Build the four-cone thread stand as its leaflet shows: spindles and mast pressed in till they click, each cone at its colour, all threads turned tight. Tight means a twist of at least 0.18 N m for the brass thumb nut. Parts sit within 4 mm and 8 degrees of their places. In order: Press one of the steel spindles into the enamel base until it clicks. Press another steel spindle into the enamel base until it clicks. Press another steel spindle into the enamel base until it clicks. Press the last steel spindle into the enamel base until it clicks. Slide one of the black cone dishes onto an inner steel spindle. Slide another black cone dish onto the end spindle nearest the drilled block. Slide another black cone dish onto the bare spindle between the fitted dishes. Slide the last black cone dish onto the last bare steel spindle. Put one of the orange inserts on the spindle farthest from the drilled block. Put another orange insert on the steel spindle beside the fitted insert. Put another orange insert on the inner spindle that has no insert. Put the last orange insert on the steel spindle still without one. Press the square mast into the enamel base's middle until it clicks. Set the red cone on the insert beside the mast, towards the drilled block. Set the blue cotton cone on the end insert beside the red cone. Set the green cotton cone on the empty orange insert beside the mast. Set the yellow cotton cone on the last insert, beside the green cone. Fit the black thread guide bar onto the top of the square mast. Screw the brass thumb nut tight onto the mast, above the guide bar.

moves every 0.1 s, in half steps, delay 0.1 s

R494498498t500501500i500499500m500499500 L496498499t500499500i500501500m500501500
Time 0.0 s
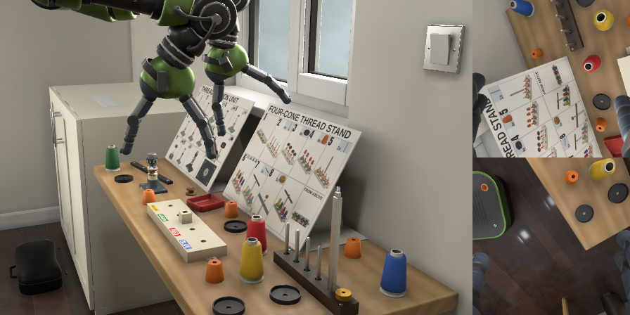C516 R473555465500600500600500493126t500425646i512574647m488574647e412473438 L510548513548588496412548506126t500575645i512426647m488426647e412486520

R489508490496492499500t500509500i500491500m500491500 L480500504501502498500t500491500i500509500m500509500
R483526477491478497500t500512500i500488500m500488500 L455504514502506494500t500488500i500512500m500512500
R469546462484456497500t500511500i500489500m500489500 L418514529503508492500t500489500i500511500m500511500
R456562449478438497500t500510499i500490499m500490499 L386520543503510491500t500489500i500511500m500511500
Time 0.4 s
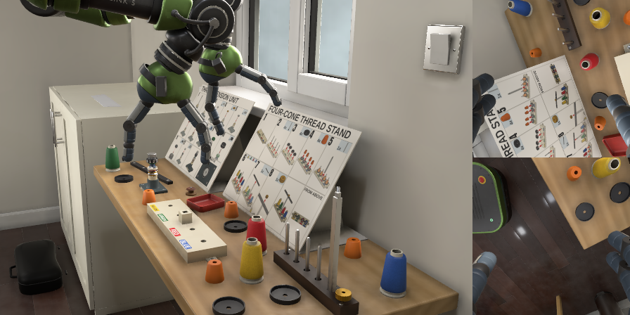C516 R472558463501600497600499501111t500435646i512563647m488563647e411474438 L506549514549587496413549509112t500565646i512436647m488436647e408489520

R446566443475424500500t500511500i500489500m500489500 L363524554502508488500t500489500i500511500m500511500
R442562440473418505500t500511500i500490500m500490500 L353526557502504488500t500489500i500511500m500511500
R445552445471414509500t500508501 L351526557500500487500t500496500i500503500m500503500
R452544450471414511500t500502500i500498500m500498500 L352526555499498489500t500486500i500511500m500511500
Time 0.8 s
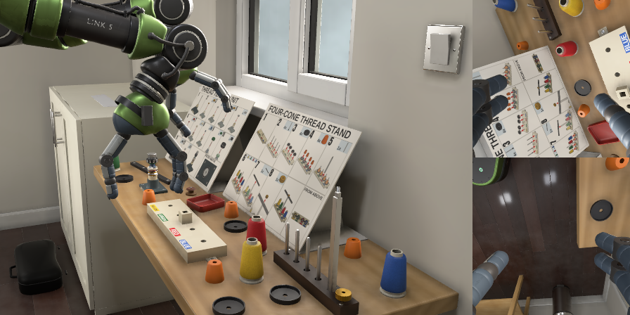C516 R463570453504598483589504546086t500448646i512551647m488551647e403482440 L482553524555583495417555513087t500553646i512449647m488449647e383504524

R456538455472414514500t500507500i500495500m500495500 L353526553498496489500t500498500i500502500m500502500
R461534459471416517500t500517499i500486500m500486500 L354526549496494488500t500487499i500511500m500511500
R466528463470416519500t500504500i500496500m500496500 L372524540496492488500t500504500i500498500m500498500
R469522466469418521500t500494500i500504500m500504500 L401518529497492490500t500505500
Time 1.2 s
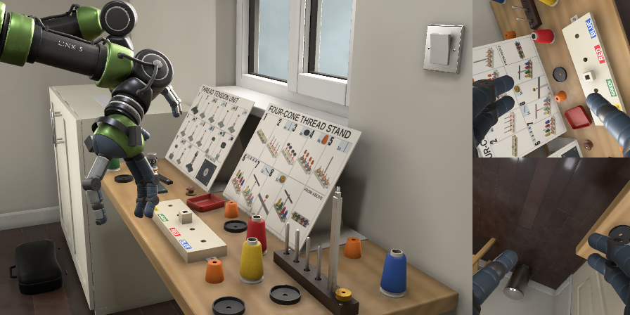C516 R456577445508595470552522582066t500459646i512543647m488543647e392491440 L456558534561579494422561509070t500543646i512456647m488456647e354510525

R472518469466420524500t500490500 L437512516498494493500t500507500
R474516470466420526500 L470506507
R478512471463422527500
R479510469460424529500
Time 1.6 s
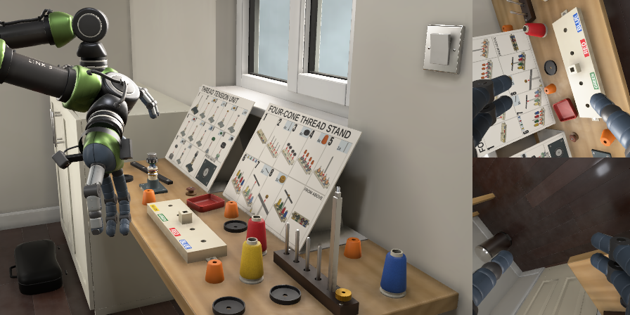C516 R451580439512589456502544590081t500451646i512549647m488549647e382497440 L446560537564576495424565506081t500550646i512452647m488452647e339510523

R481506470458426530500
R480504472455428531500 L496498499
R480502472454430531500
R479504474452432530500
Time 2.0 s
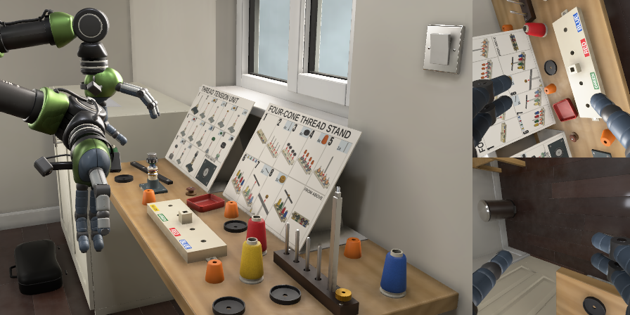C516 R449581434519578441454560565082t500450646i512549647m488549647e371503436 L446560537564576495424564506081t500550646i512452647m488452647e339510523

R481504475450434529500
R480504478447436530500
R479504480445438530500
R477506481443438529500
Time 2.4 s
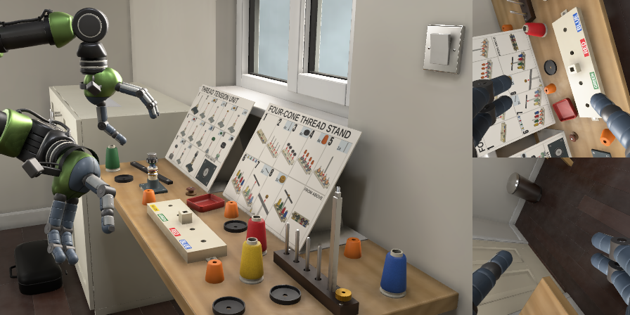C516 R446581430532562428423561519082t500450646i512549647m488549647e361507430 L446560537564577495424564506081t500550646i512452647m488452647e339510523

R474508485443440529500
R470510488443442529500
R474512491451450525500
R477510492462462519500
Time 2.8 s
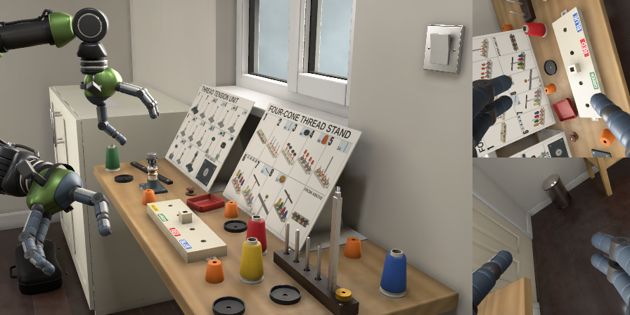C516 R442583427549544425415543470082t500450646i512549647m488549647e350509423 L446560537564577495424564506081t500550646i512452647m488452647e339510523

R484508497475476510500
R492504497488488504500
hold
hold
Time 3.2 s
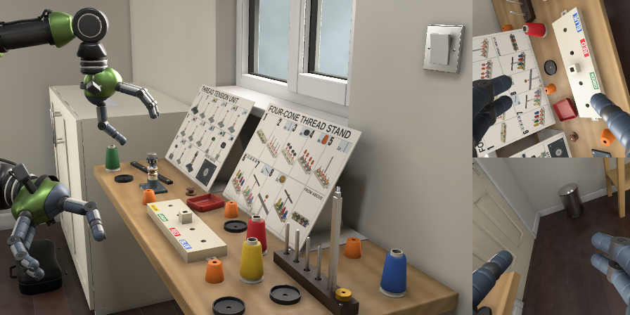C516 R440584426557536426418532452082t500450646i512549647m488549647e346510419 L446560537564577495424564506081t500550646i512452647m488452647e339510523

hold
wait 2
R496498499
L496498499
R496498499
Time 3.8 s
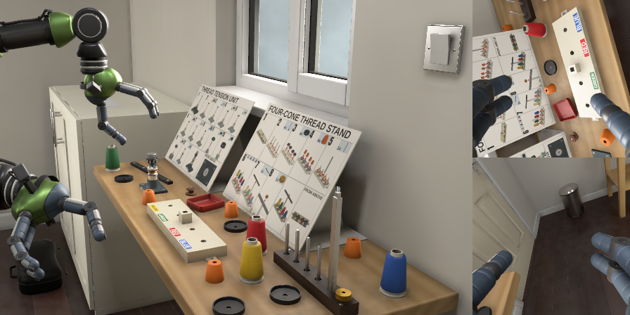C516 R440584426557536426418532452082t500450646i512549647m488549647e345510418 L446560537564576495424564506081t500550646i512452647m488452647e339510523

hold
hold
hold
B501500501
B505502504
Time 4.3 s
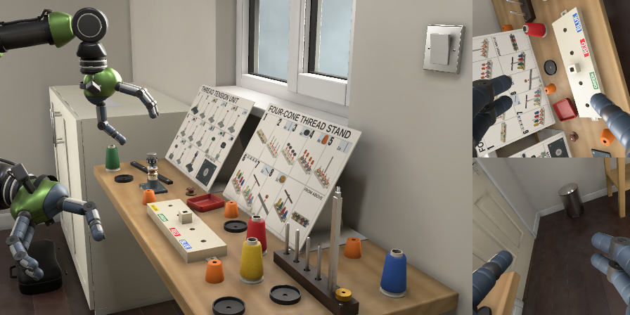C516 R440584426557536426418532452082t500450646i512549647m488549647e345510418 L446560537564576495424564506081t500550646i512452647m488452647e339510523

B513504510
B522507517
B531510523
B538513528
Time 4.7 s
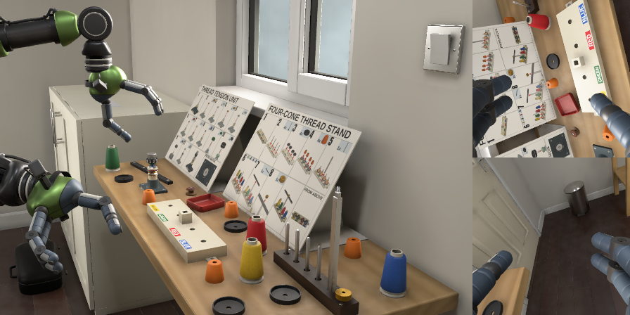C516 R447583432560536429420532449082t500450646i512549647m488549647e352510420 L449560543565576498424565503081t500550646i512452647m488452647e342510524

B545516534
B550518538
R499500502 B553519541
L497500501 B555519543
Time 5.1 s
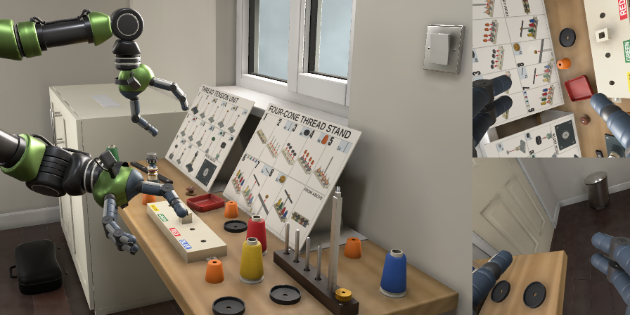C516 R472584452567536436426532441082t500450646i512549647m488549647e376510429 L462560562564576505424564495081t500550646i512452647m488452647e356510531

B557520544
B557520543
B555520542
B552518540
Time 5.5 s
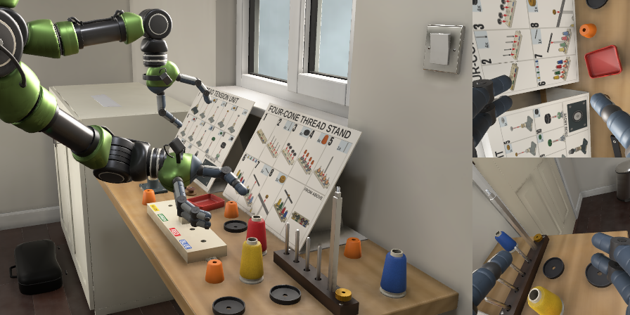C516 R499584479575536445434532432082t500450646i512549647m488549647e407510443 L474560588563577513425564485081t500550646i512452647m488452647e373510543

B548516537
B542514533
B535513527
B528510521
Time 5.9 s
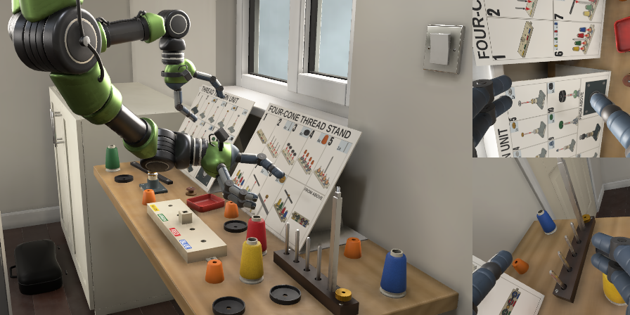C516 R518584504581536453442532425082t500450646i512549647m488549647e431510459 L481561609561577520427564476081t500550646i512452647m488452647e386510554

B520506515
B511503509
hold
hold
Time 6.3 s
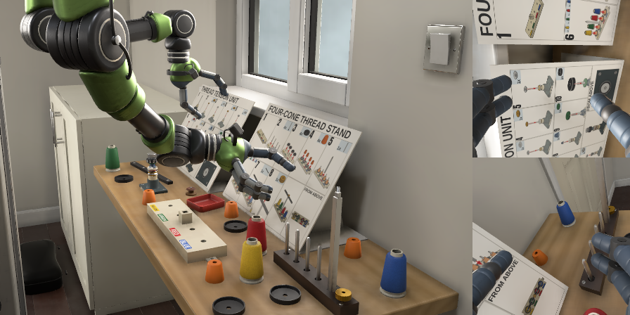C516 R524584514582536457445532423082t500450646i512549647m488549647e441510467 L483561618560577522428564474081t500550646i512452647m488452647e391510559

hold
hold
hold
hold
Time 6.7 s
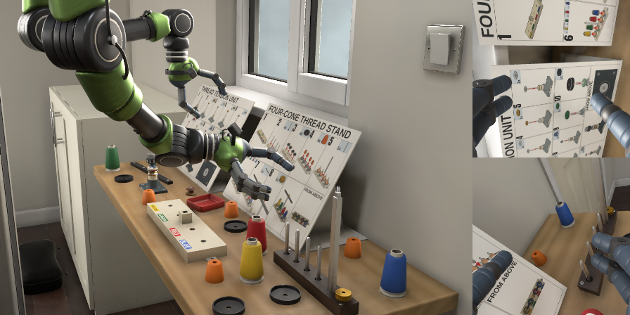C516 R523583513583536457445532423082t500450646i512549647m488549647e441510467 L483560617561576522428565474081t500550646i512452647m488452647e391510559

hold
hold
hold
R495492490492496504500t500503500i500497500m500497500
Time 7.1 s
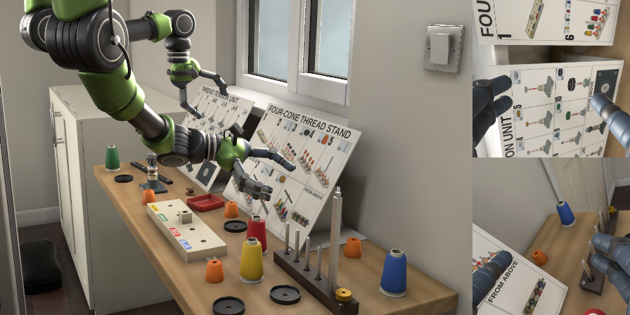C516 R524584514582536457445532423082t500450646i512549647m488549647e441510467 L483560617560577522428564474081t500550646i512452647m488452647e392510559

R493484485482490509500t500511500i500489500m500489500
R492480480477486511500t500511500i500489500m500489500
R491480478477486511500t500511500i500489500m500489500
R491480478476486509500t500512500i500488500m500488500
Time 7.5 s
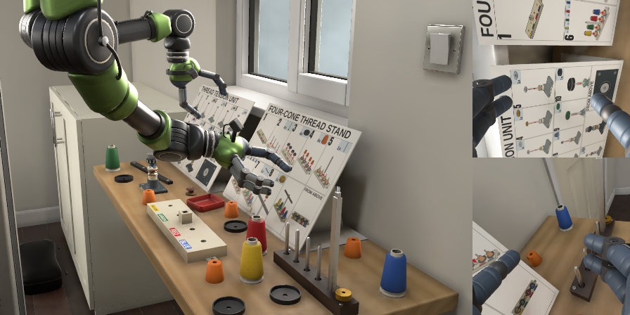C516 R522581511583536458449521417063t500460646i512540647m488540647e438510461 L483560617560577522428564474081t500550646i512452647m488452647e392510559

R492480480475486506500t500512500i500488500m500488500
R491480482475486506500t500513500i500487500m500487500
R493482483477488505500t500512500i500487500m500487500
R494488487484492503500t500505499i500496499m500496499
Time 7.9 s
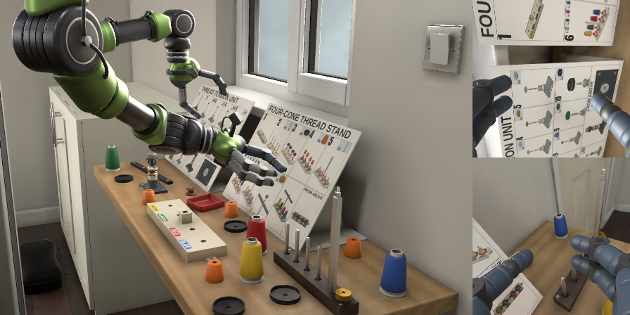C516 R521578508585534459455505411034t500474646i512526647m488526647e434510453 L483560617560577522428564474081t500550646i512452647m488452647e392510559

Rt500514495i500489497m500489497
Rt500504499i500497499m500497499
Rt500511496i500490497m500490497
Rt500496502i500501501m500501501
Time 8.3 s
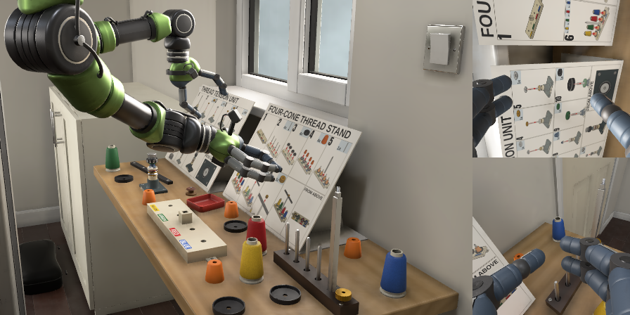C516 R521577507586533460458500409015t500485644i512517645m488517645e432509450 L483560617560577522428564474081t500550646i512452647m488452647e392510559

Rt500503500i500497500m500497500 L498500499
R498506499t500494503i500504502m500504502e500508500 L498506499e500508500
R499520497e500522500 L498520499e500522500
R499536497e500538500 L499536497e500538500
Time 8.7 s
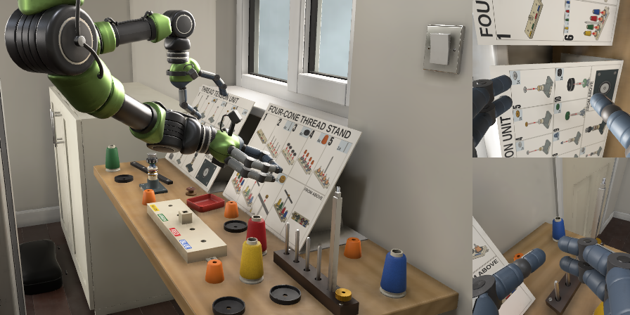C516 R521578507586533460457500410015t500484645i512516646m488516646e432510451 L483561617560577522428564474081t500550646i512452647m488452647e392510559

R498552499e501548503 L499550497e500548500
R498560499t500499500e502552505 L498560499e500552500
R498560499e502552505 L498560499e500552500
R498554499e501550503 L498554499e500550500
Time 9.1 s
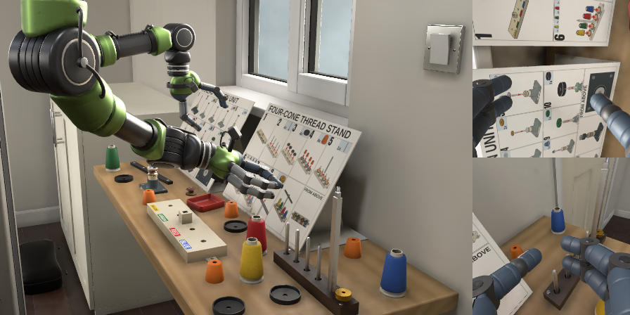C516 R521587507586533460457500410020t500481646i512518647m488518647e433517451 L483571617560577522428564474081t500550646i512452647m488452647e392518559

R498548499e500550500 L498548499e500550500
R498548499e498550499 L498548499e500550500
R499548497e499550497 L498548499e500550500
R499550497e500550500 L499548497e500550500
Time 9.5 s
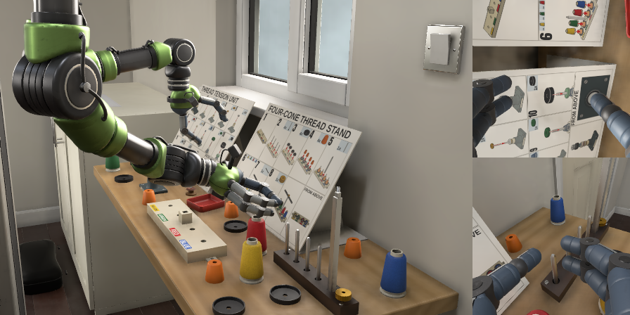C516 R521596507586533460457500410020t500481646i512518647m488518647e433527451 L483580617560577522428564474081t500550646i512452647m488452647e392527559

R499548497e498550499 L499546497e500550500
R498544499e497550497 L499542497e500550500
R498532499e496546492 L498532499e502548501
hold
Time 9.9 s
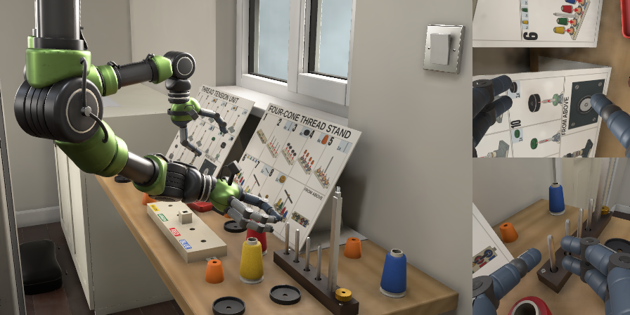C516 R521605507586533460457500410020t500481646i512518647m488518647e433536451 L483589617560577522428564474081t500550646i512452647m488452647e392536559

hold
hold
hold
hold
R513506494
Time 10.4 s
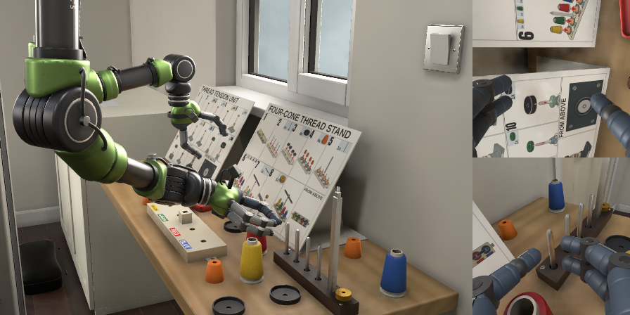C516 R521606507586533460457500410020t500481646i512518647m488518647e432539450 L483590617560577522428564474081t500550646i512452647m488452647e392539559

R525512490
R530514487
R528512486
R521510488
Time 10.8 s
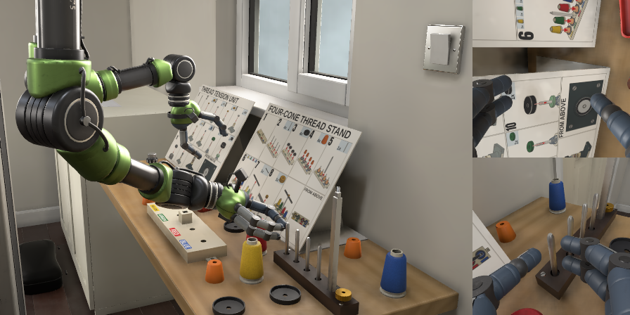C516 R525608505586532460457500410020t500481646i512518647m488518647e433539452 L483590617560577522428564474081t500550646i512452647m488452647e392539559

R516506491
hold
hold
hold
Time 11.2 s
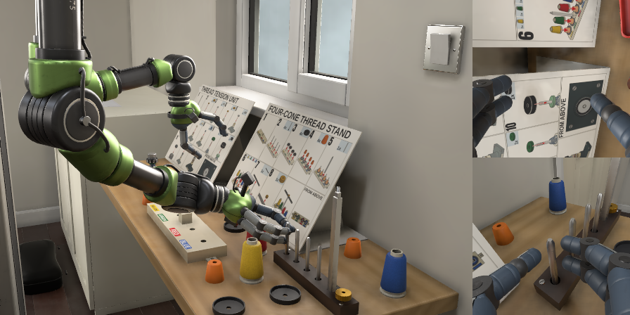C516 R528609504586533460457500409020t500481646i512518647m488518647e433540454 L483590617560577522428564474081t500550646i512452647m488452647e392539559

Rt500504500i500496500m500496500
Rt500505500i500495500m500495500
Rt500505500i500495500m500495500
Rt500505500i500495500m500495500
Rt500505500i500495500m500495500
Rt500505500i500495500m500495500
